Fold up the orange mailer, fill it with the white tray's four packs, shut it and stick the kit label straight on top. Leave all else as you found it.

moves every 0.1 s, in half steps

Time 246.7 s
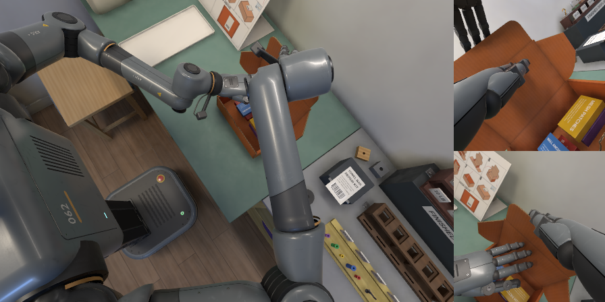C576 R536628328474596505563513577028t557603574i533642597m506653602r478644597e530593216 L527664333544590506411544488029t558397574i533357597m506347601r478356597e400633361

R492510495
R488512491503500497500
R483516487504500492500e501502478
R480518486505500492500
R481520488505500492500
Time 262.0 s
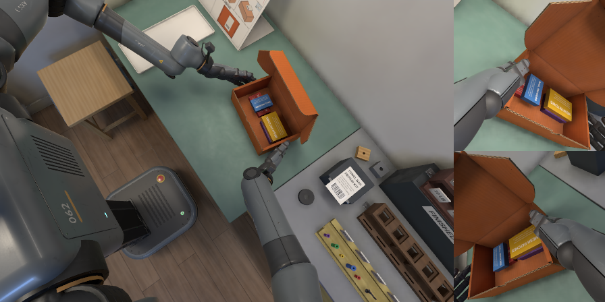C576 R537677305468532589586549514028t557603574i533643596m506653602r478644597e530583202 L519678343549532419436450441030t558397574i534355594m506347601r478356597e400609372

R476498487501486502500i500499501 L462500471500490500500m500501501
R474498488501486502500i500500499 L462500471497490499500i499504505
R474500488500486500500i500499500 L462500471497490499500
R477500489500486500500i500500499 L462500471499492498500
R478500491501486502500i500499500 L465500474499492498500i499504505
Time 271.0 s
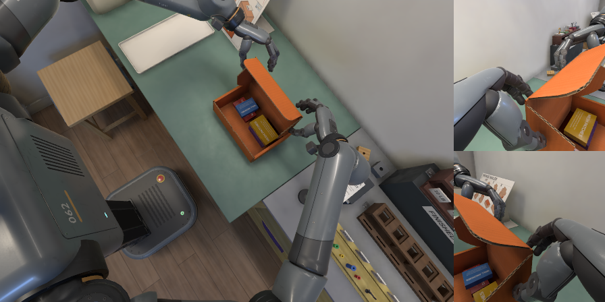C576 R560654316456582536538480591060t516507623i527584625m506584625r484584621e526610200 L533654356518582446402520498061t515493624i527416625m506416625r484415621e417597372

R477506485505502492500 L477506483505500492500t502496500
R467508480509500490500t502504501 L468508477507500489500t503497500
R463510475509500488500 L465512474509500488500t503497500
R461512474509500488500 L464512472510498486500
R461516476509500488500t503503500e486494454 L463516473508500487500
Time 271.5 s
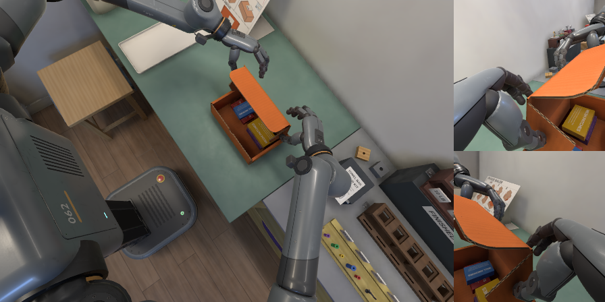C576 R552656310465584542536471589058t516510624i527584625m506584625r484584621e523611188 L525657350526584452404530499058t517490623i527416625m506416625r484415621e405600374

R464520477509500488500e485496459 L463520475509500488500
R466524476509500488500e485500463 L467524480509500488500
R471524479507500491500t502501500e487500469 L470524481507500489500
R479520484506500494500t502500501 L476520485504500492500
R486514490t501499501 L484514491502500495500t501500500
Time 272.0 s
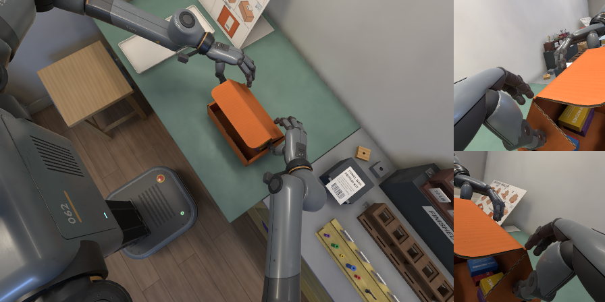C576 R545661304474584548533461586056t517511623i527584625m506584625r484584621e520610179 L517661345534584458408539502057t517489623i527416625m506416625r484415621e394607373

R492508496501500497500 L492508496t501501500
Rt501499500
R500502500
Lt501501500
hold
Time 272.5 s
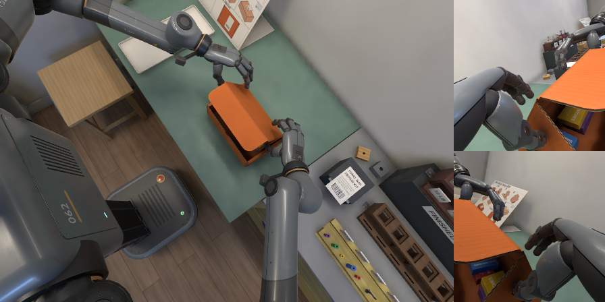C576 R544662304474584548532460586058t517510624i527584625m506584625r484584621e519610178 L516662345535584458408540502058t517490623i527416625m506416625r484415621e393608372

Rt501500500
Lt501500501
R500502500 L499502498
R499506496 L497506497
R495512493502498499500 L492512495501498497500
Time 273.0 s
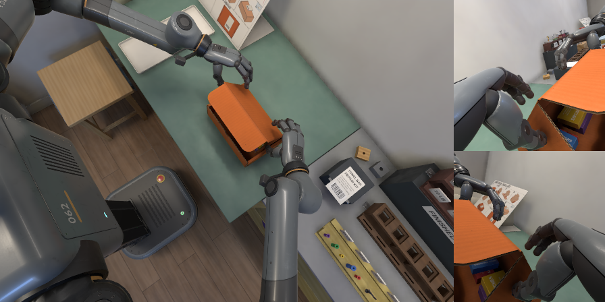C576 R544662303474584548532460586058t517509624i527584625m506584625r484584621e519610178 L515663345535584458408540502059t517491624i527416625m506416625r484415621e392608372

R491520486503498497500 L484520491503498497500
R488526479504498494500 L476526487502498495500
R487524475504498494500 L471526489504498494500
R487524471504498494500t499500500 L468526493506498494500t500501500
R488528468504500492500 L468528499505498492500i500502500
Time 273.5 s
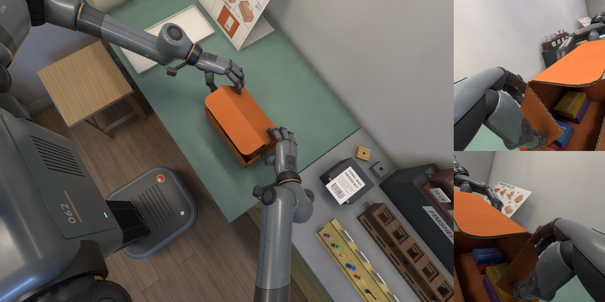C576 R540668298477583551528456585060t518509624i527587625m506584625r484584621e515614173 L509669343540583462410544502060t518490624i527413625m506416625r484415621e384616369

R491530469504500492500 L468530501504500492500
R492534471504500494500i500495500 L472530499504500494500i500504500
R494534477502500495500i499494500 L477530500504500494500
R496528482501500497500 L483524500503500497500i500503500
R496524489501500497500i499494500 L489516500502500499500
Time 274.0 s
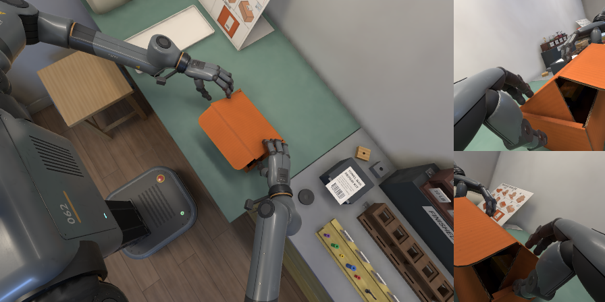C576 R539674291482582554526450583054t518515623i527585625m506585625r484584621e509619168 L502676343545582465413549503060t518491624i527414625m506416625r484415621e376625363

R501512496500500500500t498494500 L499502504i500505500
R507498502497500503500t497490500 L506488511497500503500
R519478506494500506500t497488500 L512470517495500508500i500505500
R528460507493500509500 L516454520493500509500i500501500
R532454501493500511500t500499500 L512450528493500511500i500498500
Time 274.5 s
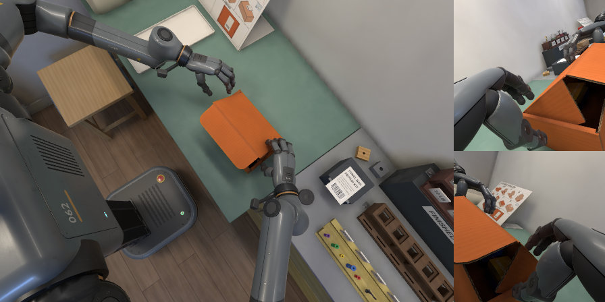C576 R542670292479583551527455585060t516507623i527582625m506584625r484584621e511615169 L504671346542583462411546502057t518491624i527419625m506416625r484415621e378618367

R535456492491500512500t501502500e515472505 L502456535493500511500
R537466478493500511500t501503500i500501500e508476499 L490466544493500509500i500498500
R536476466496500508500i500503500 L478478546495500508500
R533486456498500505500 L470486547496500506500
R530490455497500503500 L469490543e478488497
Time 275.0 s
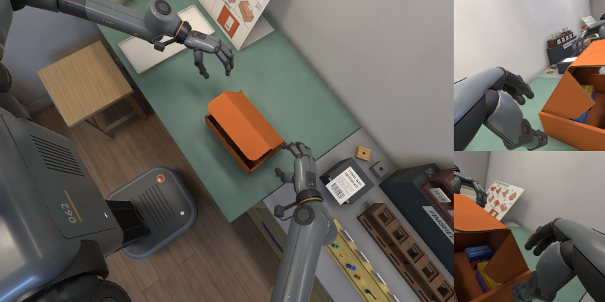C576 R551662284472583547531461587058t517509623i527583625m506584625r484584621e512611168 L500663357535584458407538500058t518491624i527416625m506416625r484415621e378605371

R524494466 L476494532499500503500e482496496
R515496477498500501500 L484498521e489494498
R507500491 L491500512
hold
R500500500
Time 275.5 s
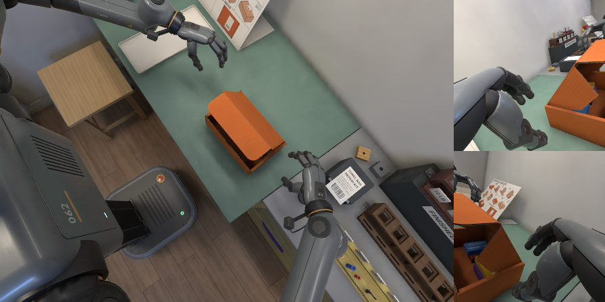C576 R555661279471584546531463587058t517509623i527584625m506584625r484584621e511610166 L496662362534584457407537499058t518491624i527416625m506416625r484415621e375604371

hold
Ri500501500
Rt516508501i501510499m500504501r500501500
Rt543531494i503528494m500517502r499511501
Rt554554478i505544484m500543495r498526498
Rt537570461i505545476m500559479r496542488
Rt500567456i503527482m500547477r495546478
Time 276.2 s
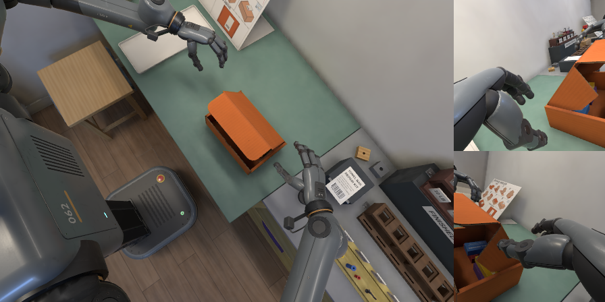C576 R555661279471584546531463587052t576558604i531628611m506627621r482611619e511610166 L496662362534584457407537499058t518491624i527416625m506416625r484415621e376604371

Ri501511490m500521486r497532480
Ri501506493m500508493
Rt491506497m500504496r499505494
Rt497502499m500504496 Li500499500
Rt498501499 Lt513492501i501490499m500495501
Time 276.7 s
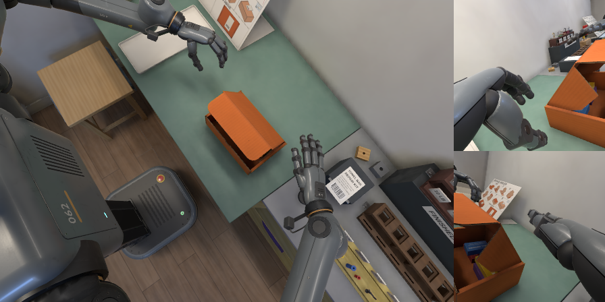C576 R555661279471584546531463587028t559603574i533642597m506652602r478644597e511610166 L496662362534584457407537499059t518491624i527416625m506416625r484415621e376604371

Lt541471494i502477496m500483502r499489500
Lt554447478i505457484m500460496r497472497
Lt539431461i505454475m500443481r496454486
Lt497430455i503470481m500452476r495455478
Lt483454469i501488491m500473481r497475484
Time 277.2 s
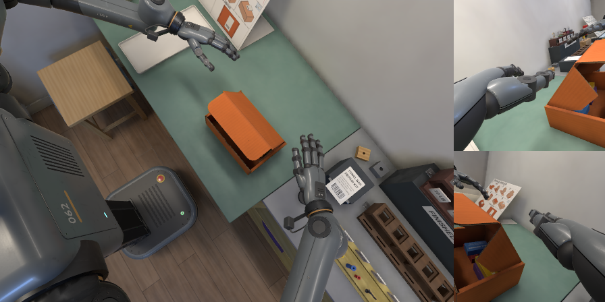C576 R555661279471584546531463587028t557603574i533642596m506653602r478644597e511610166 L496662362534584457407537499041t576418588i532364603m506357611r480369610e376604371

Lt483479487i501493493m500490490r499490491
Lr499494494
Lt497498499
Le506486504
Le509470507
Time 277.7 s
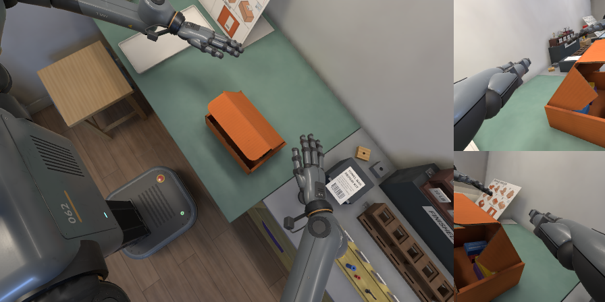C576 R555661279471584546531463587028t557603574i533642596m506653602r478644597e511610166 L496662362534584457407537499029t559397574i533357597m506348601r478356597e376603371

Le512464509
Le513464508
L500498500t501500500e515466507
Le515466507
Le513470506
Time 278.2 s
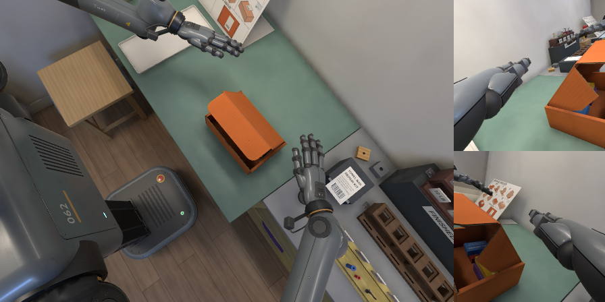C576 R555661279471584546531463587028t557603574i533642596m506653602r478644597e511610166 L496662362534584457407537499029t560397574i533357596m506347601r478356597e379593373

R500500500 L499498498e510470503
R503502501495500504500 L493492492503500501500e498472501
R503508503490500508500 L482488481505500502500t498499500
R506516506483500511500 L471480468511500507500
R510520509478498514500 L463470456513502508500
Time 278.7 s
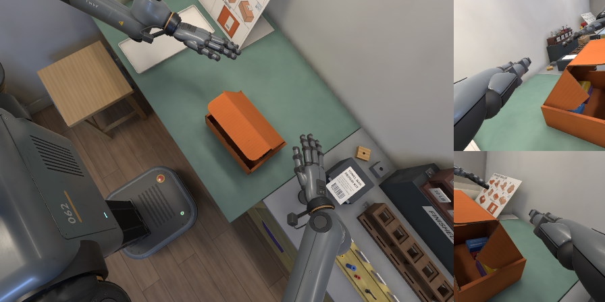C576 R556663279466586539533472590028t557603574i533642596m506653602r478644597e514609169 L492659358531587461406534501028t559397574i533357596m506347601r478356597e377585372

R512522510475498518500 L459466451516502509500t500500501
R512524510473498518500 L459468447516502509500t501501500
R512524510470498517500 L468472441517502507500
R512526510472498517500 L483480436519506506500t499500500
R512526510473498518500 L500488430522508501500t498499500
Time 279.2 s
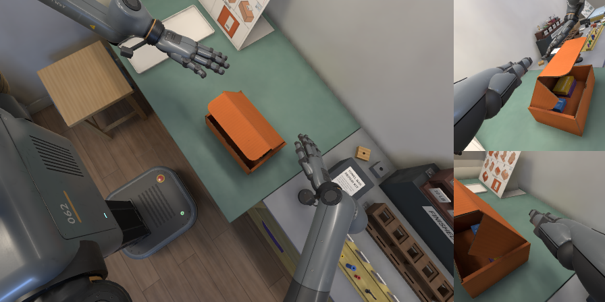C576 R558670282450585516533502595028t557603574i533642596m506653602r478644597e521610183 L483651343525594476404527508030t561398574i533357596m506347601r478356597e370574368

R512528510473498518500 L513496425523510498500t496498500
R511526513472498517500 L516500422523510498500t499499500
R505522519476498515500 L519502423520508497500
R488516532483498511500 L515506424514504497500t499500500
R470512547488498507500e507500544 L515510424508500497500t499500500e564516517
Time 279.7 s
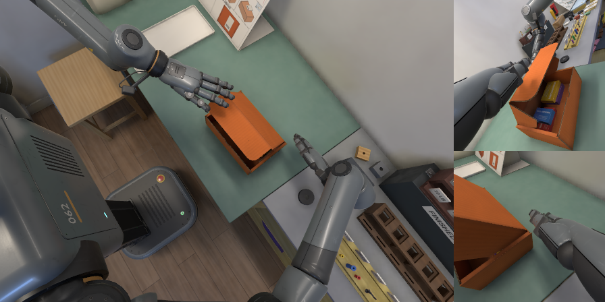C576 R558677286437577495528528592028t557603574i533642596m506653601r478644597e526613200 L487652323526596493406527520028t559397574i533357596m506347601r478356597e381574372

R455504559e505500532 L514514427503496497500e569522515
R447500566498500501500e501504525 L514516427501494496500e572532512
R444502563e500506523 L514518427499490496500e577540508
R447504553499500503500 L515522429499488496500e586546503
R454506532496500506500 L519524434500488494500e587554498
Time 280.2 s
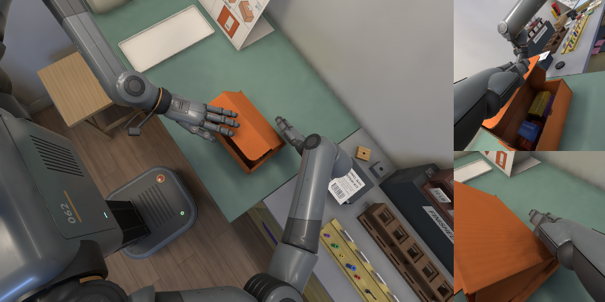C576 R545678302435576492527533591028t557603574i533642596m506653601r478644597e526613208 L490657303529596496405529513028t558397574i533357596m506347601r478356597e403583375

R461508510495500508500 L520526444500486494500e585556488
R473508495495500508500 L515524460499488496500
R483506489496500506500 L510516475501492496500
L505512485501494497500
L502512493499494498500
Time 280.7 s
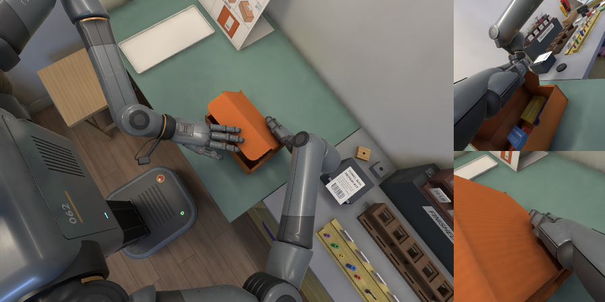C576 R538679302431571489525538589028t557603574i533642596m506653601r478644597e526615208 L494662293533594499406533504028t558397574i533357596m506347601r478356597e418594372

R500498500499500503500 L502518493499492498500
L502524493501490497500m500501501
R500498500499500503500 L503528490501490496500r500503503
L503530490501490496500m500501502r500503503
R500500500498500501500 L504534494501492496500m500501502r500502501e516534486
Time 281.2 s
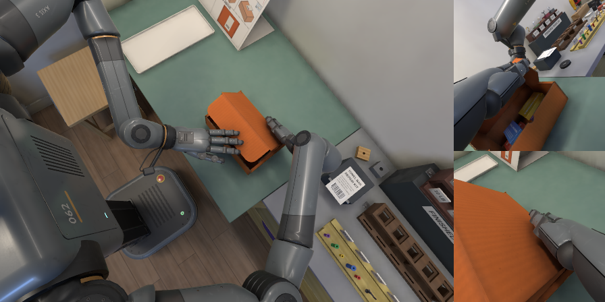C576 R538679302430570488524539589028t557603574i533642596m506653601r478644597e526615209 L495668291536593502407537496028t558397574i533357596m506348602r478356598e422603369

L508534499500494494500m500499500r500499498e512528487
R500502500501500497500 L510534505499498492500m500499499e505524490
R499504498504500494500i500500501 L512536509499500492500
R499508498507500491500 L516532509499500492500m500499499r500501501
R497510499510500488500 L517530511499500492500m500500499r500501501e488528496
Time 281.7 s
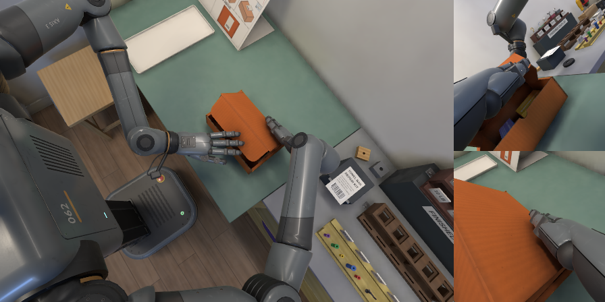C576 R538680302433573490526536590029t557603574i534645595m506653601r478644597e526615207 L498677292545589504411545494029t558397574i533357596m506347601r478353593e424611366

R495512498510500488500i500499501 L520528514499500492500
R495512498510500488500i500498502 L520524514500500494500m500501500
R497508499509498490500i500498502 L516518514r500503504
R497506497504498494500 L512514510498498501500
Ri499496504 L508508505498498501500r501504506
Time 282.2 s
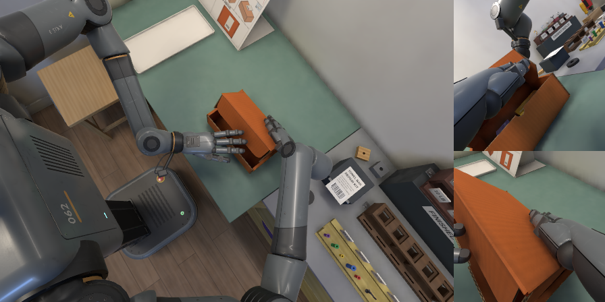C576 R538682302440580497530526592030t557603574i534645593m506653601r478644597e525615201 L502682294551586505414551494028t558397574i533357596m506347601r478351590e422615365

R497502499502498499500i499495505 Lr501505507
L501504504r501506507
Lr501507509
Rt501500501i499495506 Lr501508509
R496504499501498497500i499495507 L501506504r501508509
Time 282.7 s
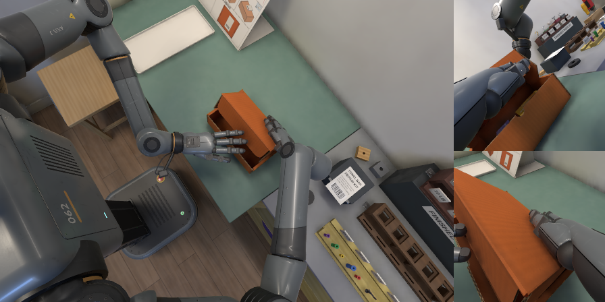C576 R538682302441580497530525592029t558603574i534645593m506653601r478644597e525616201 L503682294552585505415552494028t558397574i533357596m506347601r478353593e422616365

R497506499504498494500i499494507 L501510504r501509510
R497510497507496491500 L501514502r501508509
R497514497509496488500i499494506 L500516500
R497514497512496487500 L501516497497498503500
R497516497512496487500t498501500i499494506 L501516497
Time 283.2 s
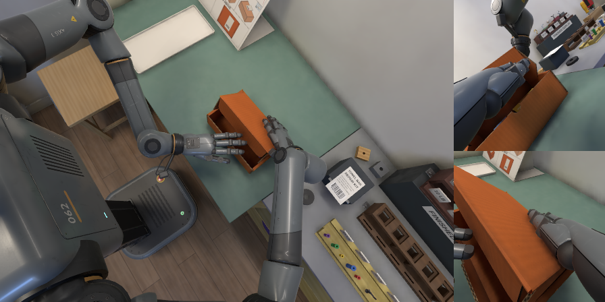C576 R539684303449586503531515594029t559603574i533643596m506653601r478644597e524616197 L502685294552585505415552493028t558397574i533357596m506347601r479360602e422618364

R497518497512496485500i499494507 L499516498r500501501
R497518497512496485500 L499516498499498503500r500499500
R497518497512496485500t499501500 L499516498r500499499e506506494
R497520497512496485500i499496505 L501516497r500498498e507504495
R495522498512496485500i500497504 L501514497498498501500r500497496e504508494
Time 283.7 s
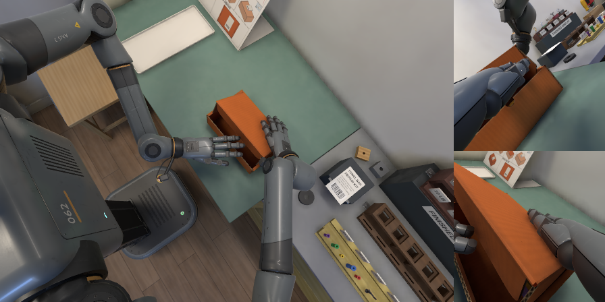C576 R540687303462591513531499595028t560603574i533641598m506653601r478644597e522618193 L502689292552586505415552492028t558397574i533357596m506347601r479361603e423621362

R495522498510496488500t499500500 L501514497r500497497
R496522499510496488500t498501500i500498502 L499512498r500496496
R496522499512498485500t498501500i500497503e491508488 L497510497500500500500r500496495
R497524497512498485500t498501500 L496508495r500496495
R497524499510498488500t498500501i500499501 L497508497r500495494
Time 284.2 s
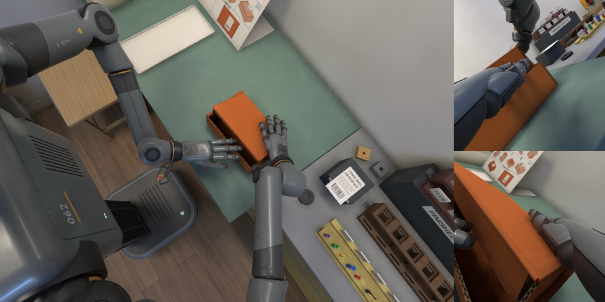C576 R541689304475594524529484594027t559603573i533640600m506653601r478644597e520620189 L500693291552585505415552491028t558397574i533357596m506347601r479360602e423624360

R495522498507498491500i500499500 L497504499
R495520498502498495500t499500501i500500499 L500502500r499494493
Rt499500500i500500499
Ri500500498 Lr499494493
Ri500500498 Lr499494493
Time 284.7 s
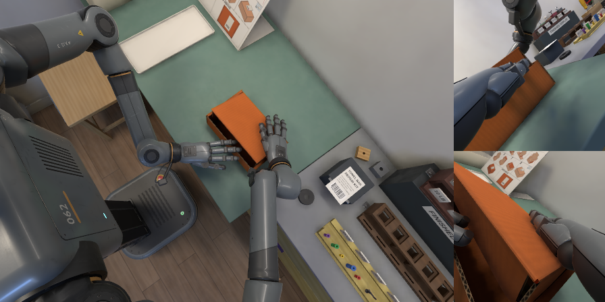C576 R541690305479594528529479593027t556604574i533640600m506653601r478644597e518622188 L499694290552585505415552491028t558397574i533357596m506347601r478358599e423625359

Ri500500497
R494516496499498498500t500501500i500501496 L502494499
R495516498502498495500i500502496 L493492492
R497518499505498492500t502499500i500500497 L480488486500500500500r500495493
R500518500510498488500i500500498 L467480486500502506500r500495494e493490511
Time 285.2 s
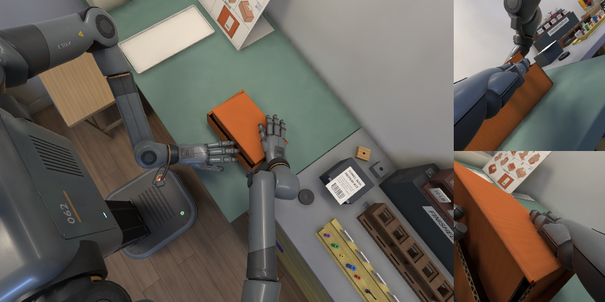C576 R541692305482594529527476593027t556604574i533642595m506653601r478644597e518623187 L497693288552585505415552491028t558397574i533357596m506347601r478355595e422626359

R503520501515498482500t502499500i500500498 L457470494500506513500e489472523
R504518505516500479500i500501500 L457462511500512519500r500502503e479446537
R504518505518500479500 L460456530501514525500r501504505e470422547
R506518504518500479500i500499503 L463452539499516528500r500504505e462404548
R506516506515500482500i500499503 L464454543499518528500e456396542
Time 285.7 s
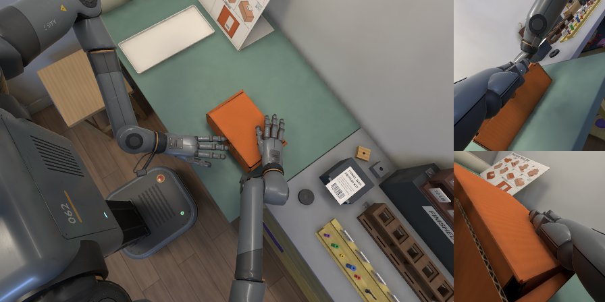C576 R543695306498590543521458588028t558603574i533643594m506653601r478644597e511632185 L485683293535594501406535501028t558397574i533357596m506347601r478355596e416609369

R506514504512500485500i500498503 L470456545500518530500
R503512503507500491500i500499502 L478462546499518526500
R503508501 L500478553500520519500
R502508499501500497500 L522496560500522513500
Ri500499502 L538510565500524506500
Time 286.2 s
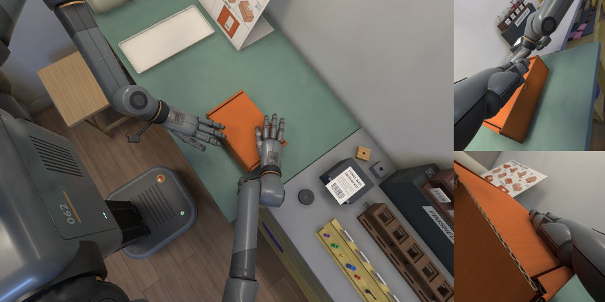C576 R544696307504587549517451585028t558603574i533642597m506653601r478644597e509635185 L482676307515599497403515520028t558397574i533357596m506347601r478356597e404586375

Ri500500501 L545516560501524502500
L536514547500520500500
Ri500501500 L524508530498512501500
Ri500501499 L512506515
Rt499500500i500501499
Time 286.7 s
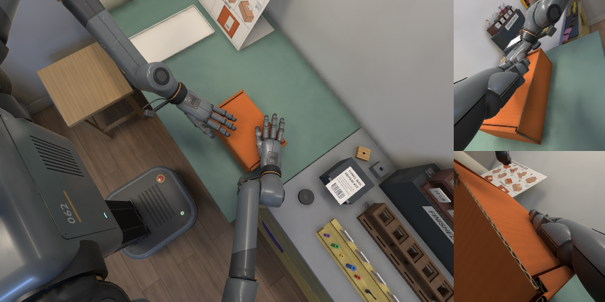C576 R544696307505587549517451585028t558603574i533643597m506653601r478644597e508635185 L490679317513599495407514534028t558397574i533357596m506347601r478356597e404584375

Ri500500499
hold
Rt502499500 L500502500500502500500
L501510502500504500500
L500522506500504500500
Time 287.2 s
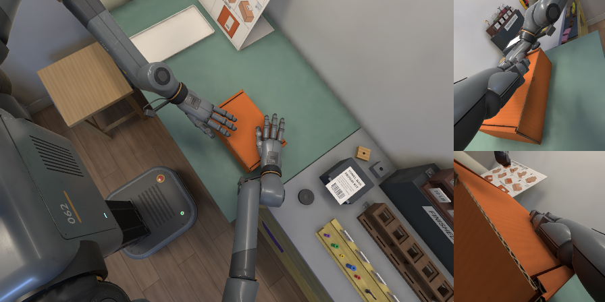C576 R544696307505587549517451585028t557603574i533643596m506653601r478644597e509635185 L490680317513599495408514536028t558397574i533357596m506347601r478356597e404585375

Rt503499500i500500501 L501532508500504500500
Rt503499500 L503536508500506500500
Rt503499500 L501536504
Rt503499500i500500499 L501532502e506526498
Ri500501498 L500530500
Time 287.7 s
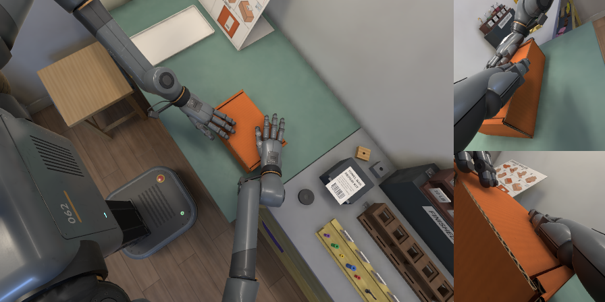C576 R544696307505587549517451585029t559603574i533643597m506653601r478644597e509635185 L490689319513599494409514539028t558397574i533357596m506347601r478356597e404593374

Rt501499500i500500499 L500526500m500501502
Rt498500500i500500501 L498524501m500501502
Rt499500500 L500522500i500502502m500501502
R500508500 L500520500i500503504m500503504
Rt501500500i500499500 Lm500504505r500503503
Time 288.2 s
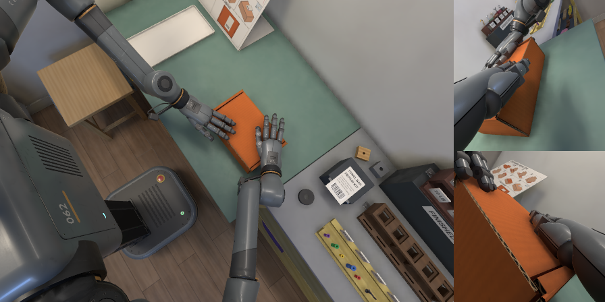C576 R544696307504587549517451586029t557603574i533643596m506653601r478644597e509635185 L490692319517598493409518538032t558397574i534354593m506343597r478354594e401599374

Rt499500500 Lm500505506r500503504
Li499505506m500505507r500504505
R500504500t499500500 L500512500i499506507m500506507
R500492500 L500500500
R502474499t502499500 L501486502m500507508
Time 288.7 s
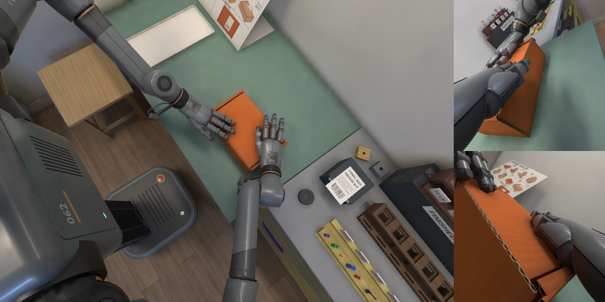C576 R543695307504587549517451586028t554604574i533642596m506653601r478644597e509635185 L490691319517598493410518538030t558397574i533356595m506346600r478355597e400599374

R503448501t501500500 L501466508i499505505r500503503
R503426501t502500500 L502450518r500501500
R500414500t502500500 L505448538i500499498m500499499r500499498
R497412499t502500500 L508458557i500496496m500497496r500498498
R497418492502502499500 L510468569m500497496
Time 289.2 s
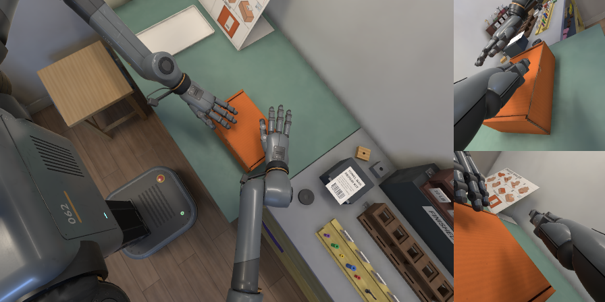C576 R544676307505587549517451586028t558603574i533642596m506653601r478644597e509631180 L492680327513599494409515539027t558397574i533359598m506349604r478357598e400585375

R493428481504506499500 L511472577
R485450459508512497500 L510474575m500499499
R478470440511516494500 L509476565
R475486424514520493500 L507482549
R474492416516524492500 L503490531
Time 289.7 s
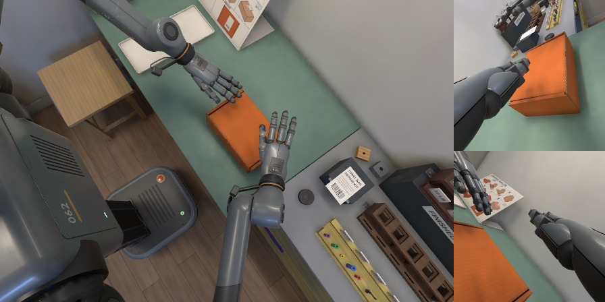C576 R540663294515582555525444579028t558603574i533643596m506653601r478644597e494636166 L494673345513599494409514539029t558397574i533357596m506347601r478356597e395580374

R472496412514524491500 L502496516
R473496414514524491500
R474496418514524493500
R478496427512522493500
R484500444509516495500
